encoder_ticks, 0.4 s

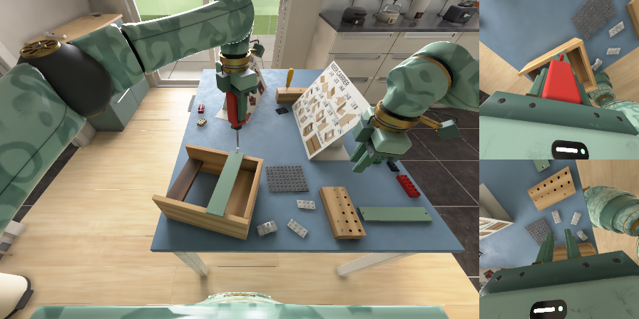R joints 109 63 -102 120 -118 106 -56, 401 -286 293, 0 0 -100, -98 19 0, 22. L joints 101 2 -88 56 132 -115 37, 557 7 332, 1 -1 -100, -82 -57 0, 42. Torso joints 380. Base. Head 0 50. Camera 128 -1 632, 64 0 -77, 0 -100 0
3285,2763,887,3408,705,3253,1406,22,3197,2076,1044,2690,3550,739,2467,42,380,0,0,2048,2047,2618

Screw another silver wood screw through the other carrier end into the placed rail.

3285,2761,887,3406,705,3253,1405,22,3190,2080,1040,2693,3550,739,2467,32,379,0,0,2048,2047,2618
